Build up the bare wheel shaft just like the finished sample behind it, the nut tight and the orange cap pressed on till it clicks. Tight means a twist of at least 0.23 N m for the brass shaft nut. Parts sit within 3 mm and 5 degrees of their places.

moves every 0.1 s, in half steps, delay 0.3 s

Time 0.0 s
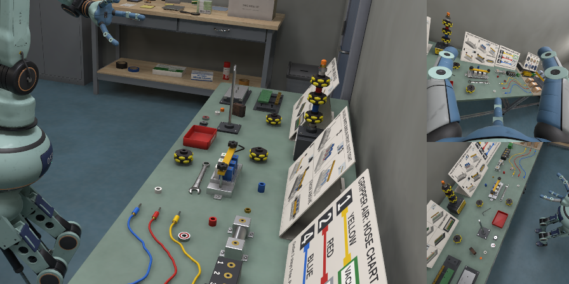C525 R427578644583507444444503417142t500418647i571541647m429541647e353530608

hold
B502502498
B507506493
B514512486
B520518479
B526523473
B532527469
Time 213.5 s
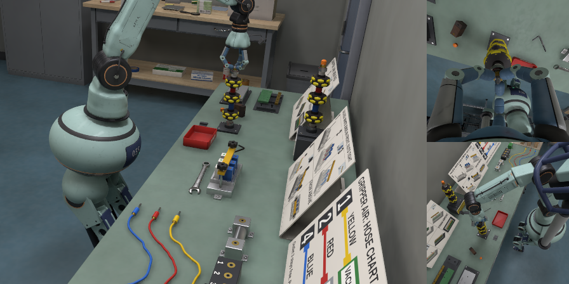C525 R527626693501600500461501408013t500486632i513505633m488511633e453538656

R500504502500556500500i485501492m507484491
R500504502500536500500t500508495i484502492m507482490
Rt500509494i483504491m508480489
hold
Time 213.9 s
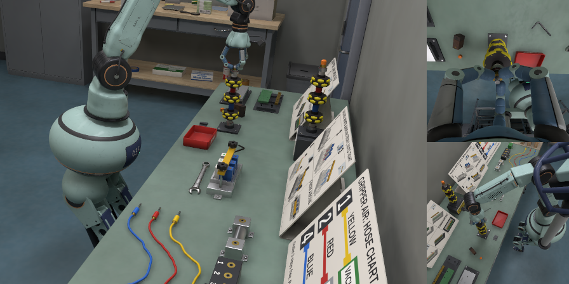C525 R528627693500600500432500426014t500486632i513502632m489513633e454538656

Rt500510493i482505490m509478487
R499502506t500508495i487501492m509484490
Rt500503498i495501498m503495497
R499500506500494498500t500499500i501501500m499500500
R499500506500462498500t500496500i503502500m497501500
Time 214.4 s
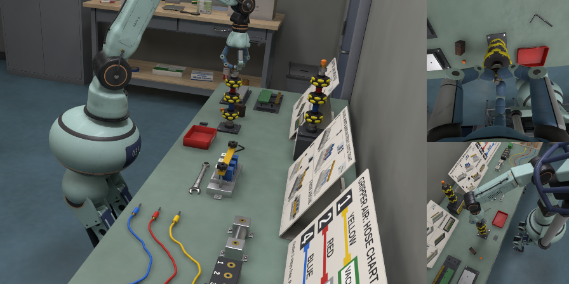C525 R528627693500600500425500434013t500486632i513501632m489513633e454538656

R499500504500426500500t500494500i504503500m495502500
R500500500500410500500i505507500m495500500
R500500498502408500500i503506500m496497500
R500500500502410500500i501505500
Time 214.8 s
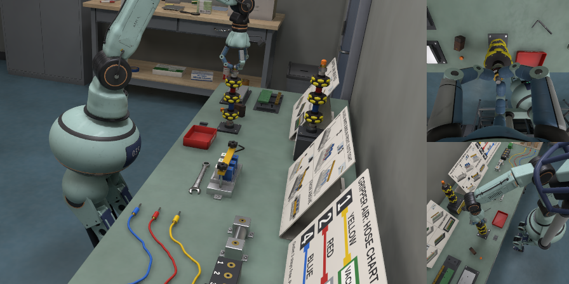C525 R527627694501600500439500420017t500483632i515502632m488514632e453538656

R500500500500414500500m499497500
R500500500500448500500t500500501
R500500500500482500500
Ri500501500
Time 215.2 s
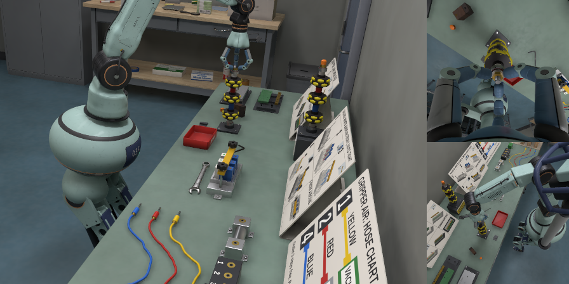C525 R527627694500600500504500400024t500480632i518509632m483512633e454538656

hold
Rt500505500i496498500m504497500
R500502500
Rt500505500i496498500m504497500
R500502500t500504500i496498500m500499500
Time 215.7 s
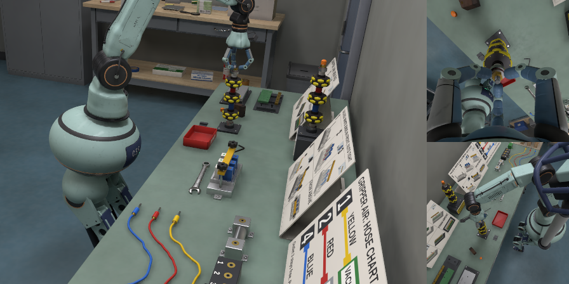C525 R527627693500600500520500402024t500480633i518510632m483511633e454538656

Rt500502500i496498500
Rt500499500i496498500
R500502500500504500500t500503497i496497497m506497497
R500502500500526500500t500504497
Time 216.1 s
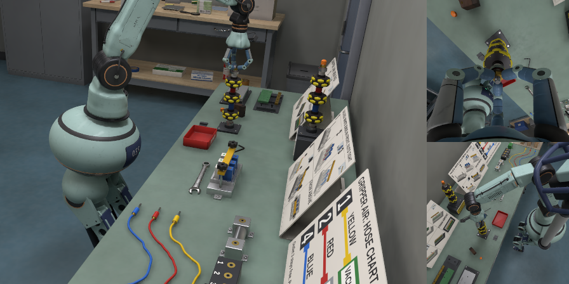C525 R527627693500600500520500402015t500485633i513508633m486508633e454538656

R500502500500548500500
R500500500500556500500
R500500500500554500500i496499498
R500502500500534500500t500503499m503496498
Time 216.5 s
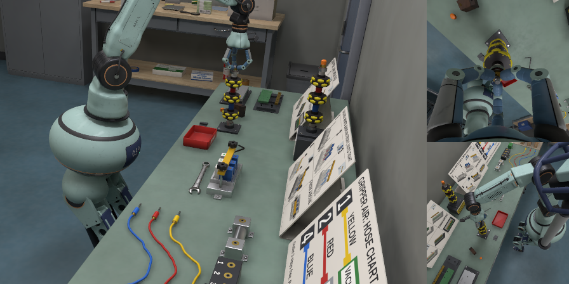C525 R527627693500600500511500401013t500486632i512506632m487508632e454538656

Ri494500497m503494497
Rt500504498i493500496m504493496
Rt500505497i492499495m505492495
R500504500500506500500
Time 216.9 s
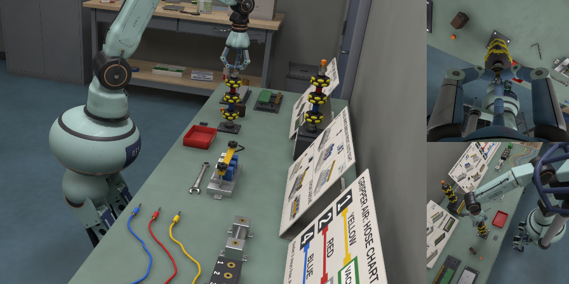C525 R527627693501600500476500403013t500486632i513505632m488510633e453538656

R500502500500536502500t500506497i490499494m506491494
R502502500500566502500
R502504500498580500500t500507496i487499493m507490493
R500504500498578500500i486500492m509489492
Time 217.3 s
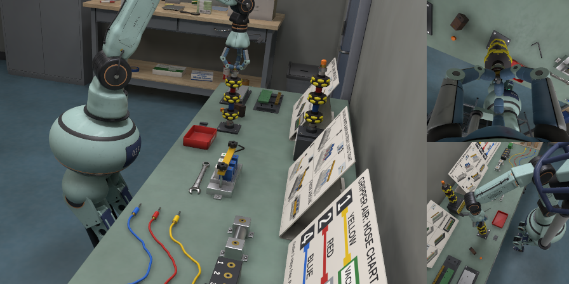C525 R527627693501600500474501404013t500486632i513505632m488510632e453538656

R500504500500550500500t500507496i485501492m510488491
Ri483502491m510488491
R498502500i482502490m512488490
Rt500507496i481502490m512487490
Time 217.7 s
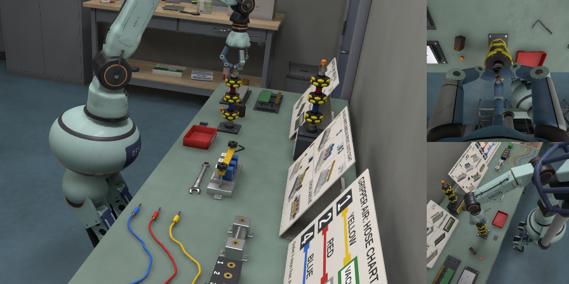C525 R528626694500600500428500430013t500487632i515502632m487510632e454538656

Rt500506496i486499492m510491492
Rt500502499i495500498m504496498
R498500500500494500500t500499500i501501500m499500500
R498500500500462500500t500497500i503502500m497502500
R498500500500426500500t500495500i505503500m495503500
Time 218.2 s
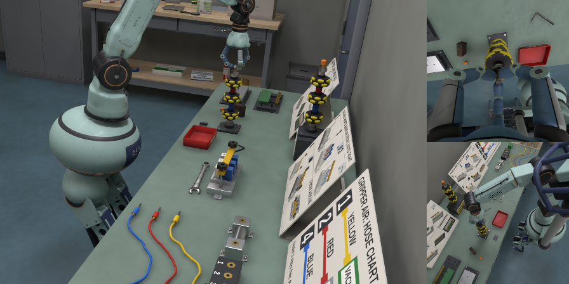C525 R528627694500600500423500436013t500488632i515502632m486509632e454538656

R500500500500410500500t500493500i504505500
R500500500500408500500i501505500m499500500
R500500500500408500500i499505500m500499500
R500500500500416500500
